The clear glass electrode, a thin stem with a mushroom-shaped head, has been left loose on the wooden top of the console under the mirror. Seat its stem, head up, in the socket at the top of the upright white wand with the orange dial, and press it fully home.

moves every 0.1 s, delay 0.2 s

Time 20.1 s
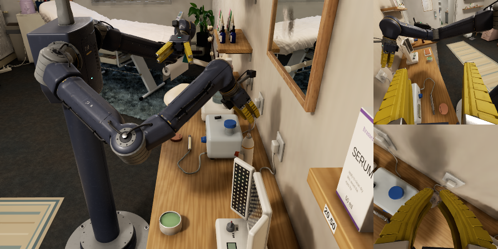C530 R556631492555580524544497410023e457621437 L485599561480529406402503521110e472631683

R491485496
R488480495500500500513
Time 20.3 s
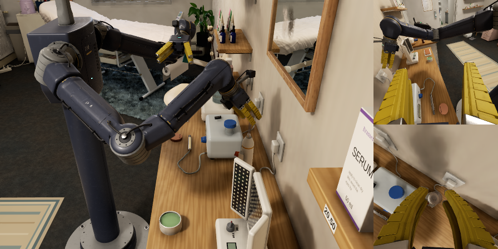C530 R555629492555580524544497410049e457620436 L485599561480529406402503521110e472631683

R484472493
R482465492500500500504e496482490
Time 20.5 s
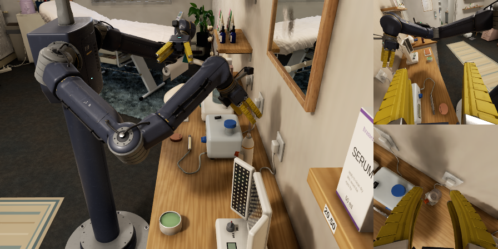C530 R553626491555580524544497410063e456619436 L485599561480529406402503521110e472631683

R482463493
R483464494500500501503
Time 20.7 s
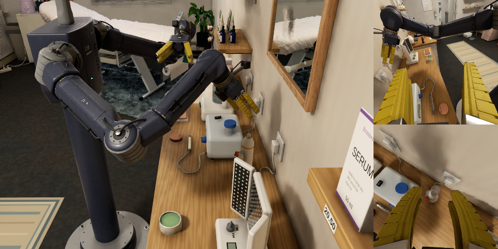C530 R549620489555580524544496410067e455616433 L485599561480529406402503521110e472631683

R486468495
R489474495500500500504
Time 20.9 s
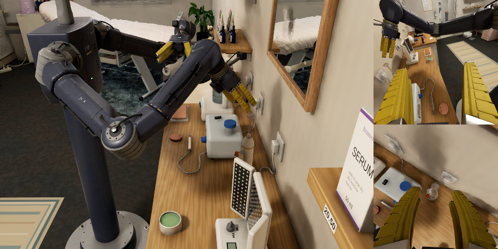C530 R545612488555580524544496410071e454612431 L485599561480529406402503521110e472631683

R493482497
R495488498
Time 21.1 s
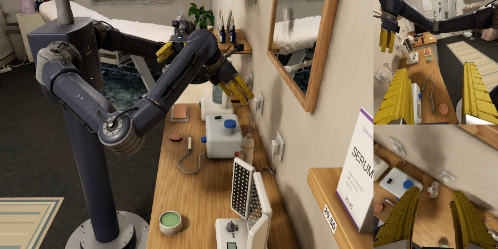C530 R542605487555580524544496410075e454607429 L485599561480529406402503521110e472631683

R498495499
hold
